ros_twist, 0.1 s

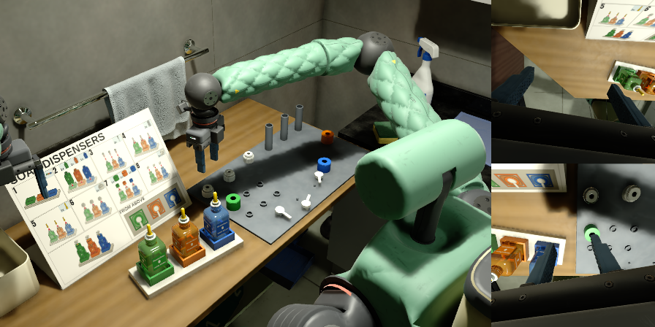R 650 77 994, -1 0 -100, 40 -91 -1, 52. L 599 557 1137, 0 0 -100, 0 -100 0, 110. Camera -268 643 1776, 64 -48 -59, -61 -80 -1

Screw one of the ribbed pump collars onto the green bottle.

right_twist: {linear: {x: 0.150, y: -0.076, z: -0.181}, angular: {x: 0.02, y: -0.03, z: 0.25}}
right_gripper: {position: 0.052}
left_twist: {linear: {x: -0.003, y: 0.001, z: 0.001}, angular: {x: 0.00, y: 0.00, z: 0.00}}
left_gripper: {position: 0.110}
